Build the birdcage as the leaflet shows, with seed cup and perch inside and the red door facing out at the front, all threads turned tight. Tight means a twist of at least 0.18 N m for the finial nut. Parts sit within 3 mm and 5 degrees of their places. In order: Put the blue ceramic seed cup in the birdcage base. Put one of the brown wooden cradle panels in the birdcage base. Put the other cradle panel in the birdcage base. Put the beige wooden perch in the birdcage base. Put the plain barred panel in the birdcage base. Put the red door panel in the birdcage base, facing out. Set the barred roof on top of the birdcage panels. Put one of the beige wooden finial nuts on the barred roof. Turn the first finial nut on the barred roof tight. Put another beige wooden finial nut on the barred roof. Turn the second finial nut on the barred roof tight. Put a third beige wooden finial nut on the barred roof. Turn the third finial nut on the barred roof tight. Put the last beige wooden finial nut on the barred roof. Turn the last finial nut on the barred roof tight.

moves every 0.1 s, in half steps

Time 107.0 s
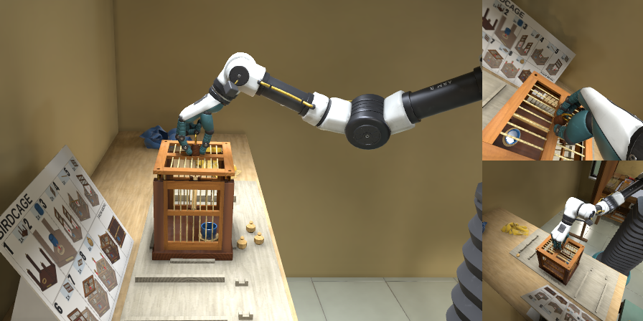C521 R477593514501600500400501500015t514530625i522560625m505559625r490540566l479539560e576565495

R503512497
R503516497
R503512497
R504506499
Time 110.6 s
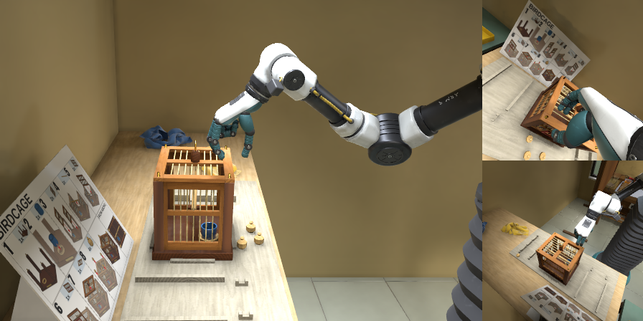C521 R501587494507600506400507496038t515520625i524573625m506573626r490540566l479539560e590577501

B494491504
B491485506
B487480509
B484476511
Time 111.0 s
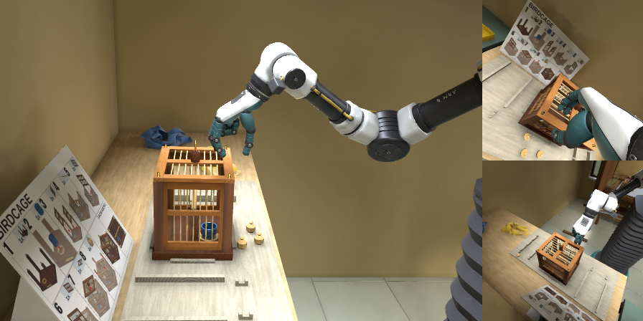C521 R501587499507600506400507494038t515520625i524573625m506573626r490540566l479539560e591576507

B482473512
R503496497 B481470513
B479466515
B477464516
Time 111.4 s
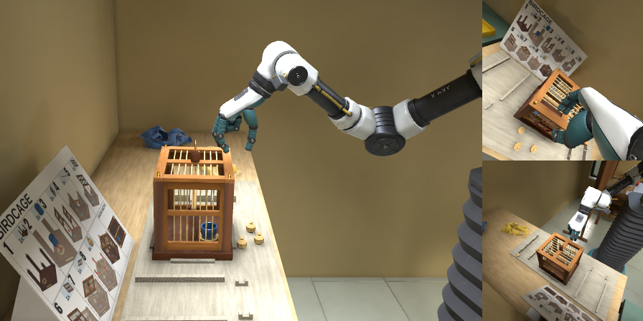C521 R503587507507600506401507490038t515520625i524573625m506573626r490540566l479539560e592577518

B476463517
B476463517
B476463517
B477464516
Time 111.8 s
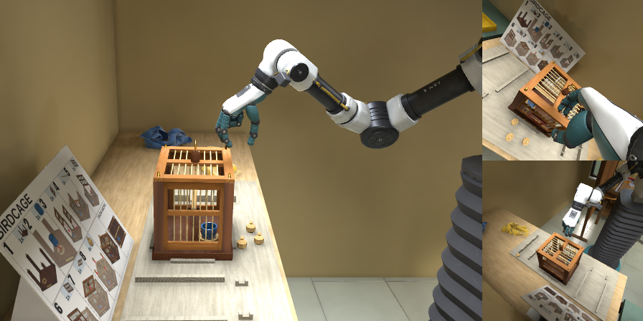C521 R504587518506600506401507485038t515520625i524573625m506573626r490540566l479539560e592577533

B478466515
B479468514
B481471513
B484474512
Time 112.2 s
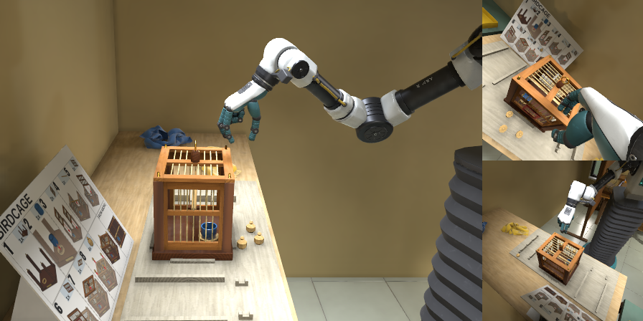C521 R505587527506600506402507481038t515520625i524573625m506573626r490540566l479539560e593577545

B486478510
B489483508
B492488505
B495493503
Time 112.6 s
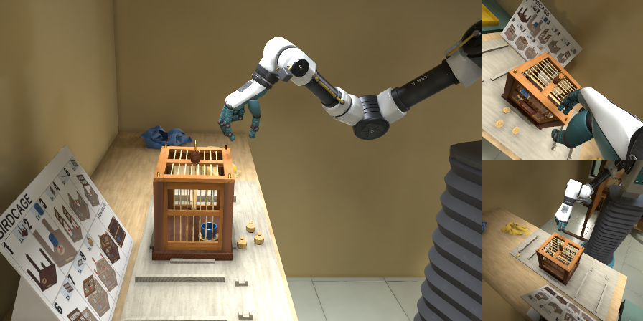C521 R505587531506600506402507479038t515520625i524573625m506573626r490540566l479539560e592577552

hold
hold
hold
hold
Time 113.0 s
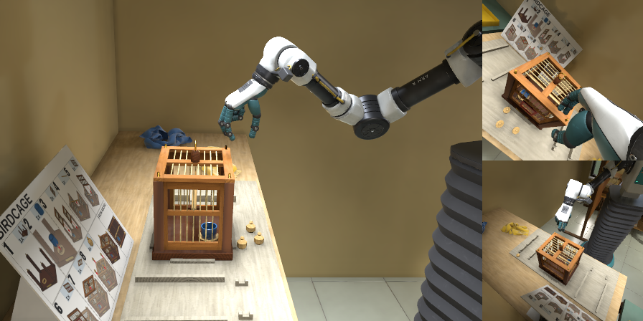C521 R505587530506600507403507479038t515520625i524573625m506573626r490540566l479539560e592577553

hold
hold
hold
hold
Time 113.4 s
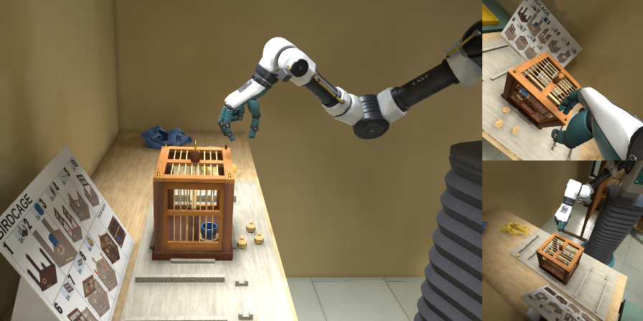C521 R505587531506600507403507479038t515520625i524573625m506573626r490540566l479539560e592577553

hold
R521516493501498499500
R541538488504496499500
R557566484504496499500
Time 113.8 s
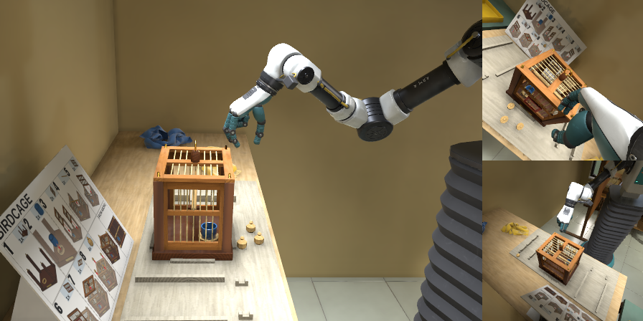C521 R510593530507599509403508477038t515520625i524573625m506573626r490540566l479539560e596579555

R560582481501496499500
R551598481500496500500
R536604482499496501500
R516610485494498503500
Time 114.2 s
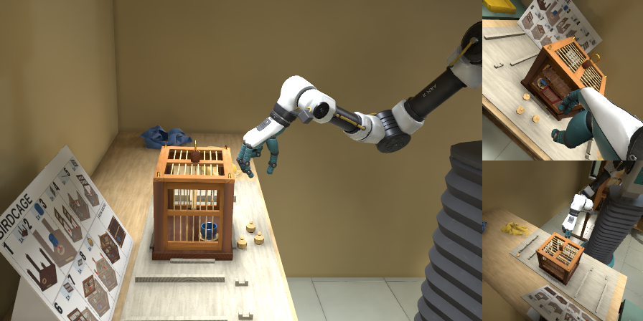C521 R519613526506599508404508475038t515520625i524573625m506573626r490540566l479539560e608587557

R502612487491500506500
R492612491491502508500
R489610494491504508500
R486588494493504507500
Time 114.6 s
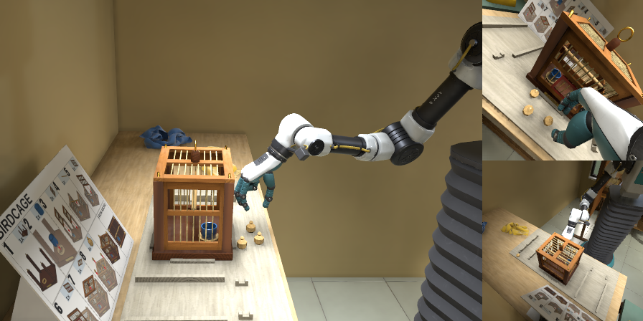C521 R517636525502600502403502476038t515520625i524573625m506573626r490540566l479539560e616594551

R487562496494504506500
R492530497
hold
hold
R501496499
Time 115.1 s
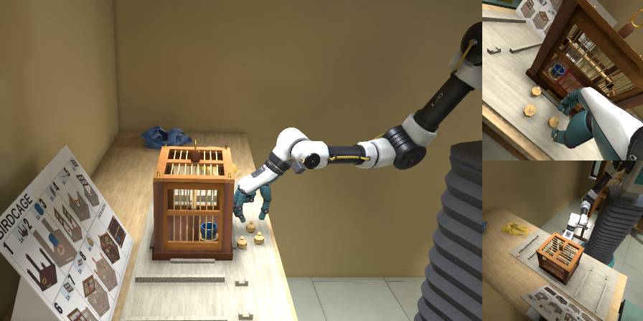C521 R515642524500600500403500478038t515520625i524573625m506573626r490540566l479539560e617596548

hold
R500506497
R500522497
R501534499
R500534500
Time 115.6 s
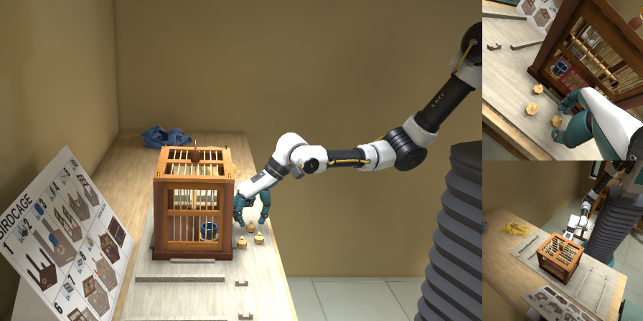C521 R515646524500600500403500478038t515520625i524573625m506573626r490540566l479539560e617596546

R501524499
R500510497
R501500499
hold
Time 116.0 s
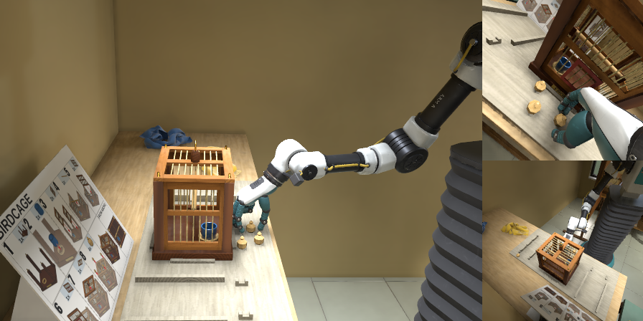C521 R515650524500600500403500478038t515520625i524573625m506573626r490540566l479539560e617597545

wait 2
Rt500507500i500495500m500495500
hold
Rt500507499i500495500m500494500
Rt500505499i500495500m500494500
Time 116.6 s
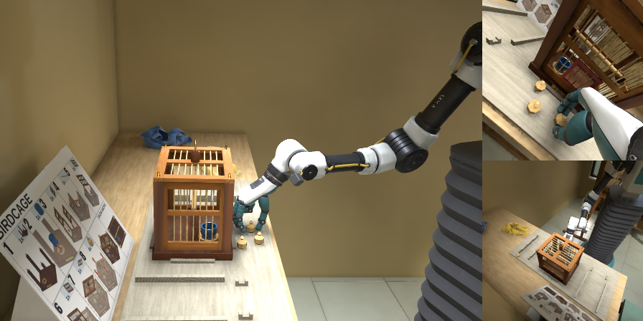C521 R515650524500600500403500478026t515527625i524568625m506568626r490540566l479539560e617597545

Rt500501500i500499500m500499500
Rt500505499i500498500m500498499r500500499l500500499
Rt501512497i499496499m500496498r500500497l500500498
Rt501518495i499492498m500492497l501500497
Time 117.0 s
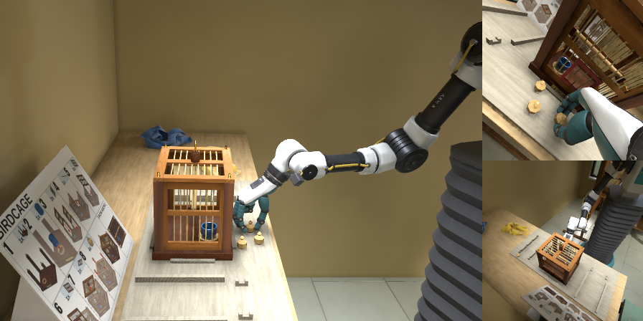C521 R515650524500600500403500478019t515531624i524566625m506565625r490540565l479539559e617597545

R501496499t501515495r500500497
R501484499i499491497m500492497r500500497l501501497
R501472499t501513496
R501466499r500500497l500500498
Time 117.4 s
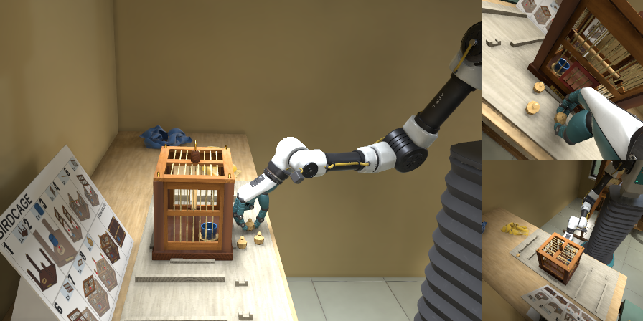C521 R515648524500600500403500478017t515532624i524565625m506564625r490540561l479540555e617596546

R503470497t501514496r500501497l500500498
R503480497
Rt501513496i499493498m500494498r500501497l500501498
hold
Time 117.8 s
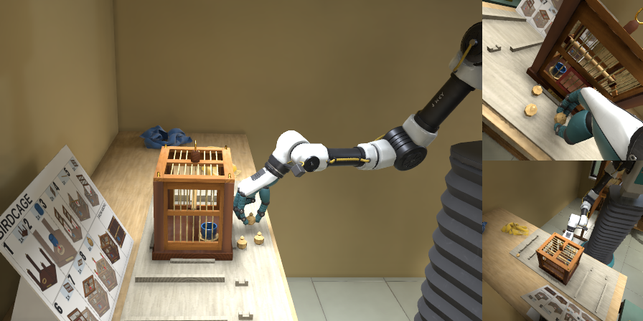C521 R515644524500600500403500478017t515532624i524564625m506564625r490541558l479540553e617596547

Rt501512496i499494498r500501498
Rt501511497i499494499m500495498l500501499
R503482500501494501500r500501499
R510458502501482501500r500501499l500501499
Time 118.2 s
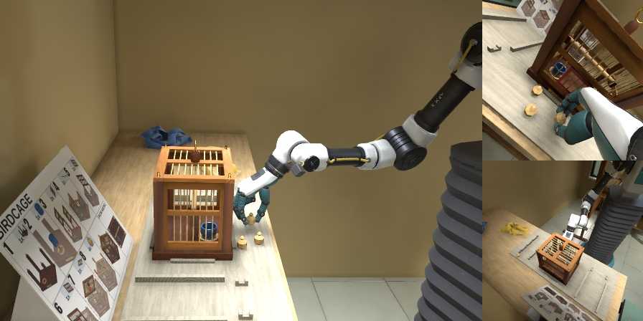C521 R515643524500600500403500476018t515532624i524565625m506564625r490542556l478541551e617596547

R517428506500470500500t501510497i498494498
R523404509500460500500t501509497i498495498
R521388510500452500500t501508498i499496499m500496499
R518382507500446497500t501509498
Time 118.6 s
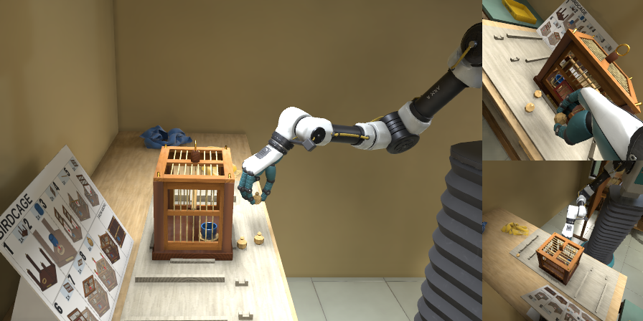C521 R518626526499600501412499453018t515531624i524565625m506564625r490543556l478542551e615587563

R503384509500444497500t501513496i499494498m500495498
R483390511500446497500i499493498m500494498
R462396518499446499500t501511497i499494498m500495498
R449406525499446499500t501510497
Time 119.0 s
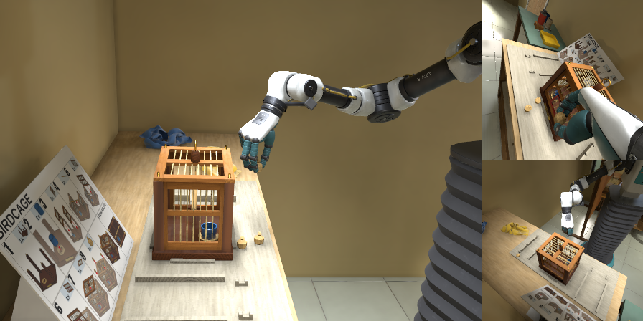C521 R516605529500600501436501423017t516532624i524565625m506564625r490543556l478542551e604570574

R442420529499446499500
R442440529499452499500
R442456529500456500500
R452472528500462500500
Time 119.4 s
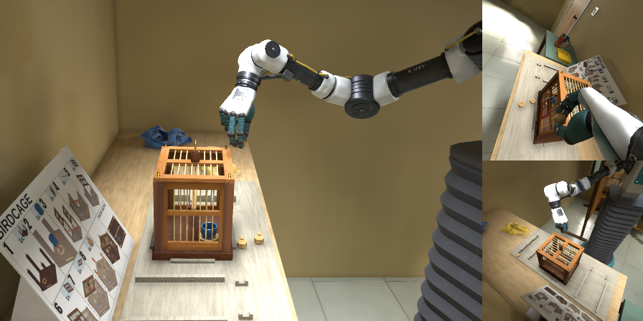C521 R503593536500600500465500406018t516532624i524565625m506564625r490543556l478542551e586564560

R463484522501468501500
R473494521501472501500
R480502517501476501500
R487514513501482501500
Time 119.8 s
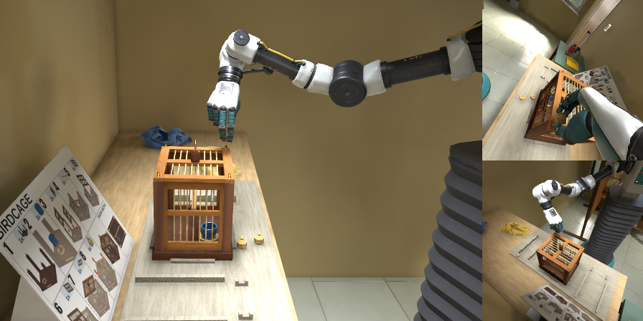C521 R496591540500600499486499401018t516532624i524565625m506564625r490543556l478542551e573552547

R496518507503490500500
R501510501
R504500499501498501500
hold
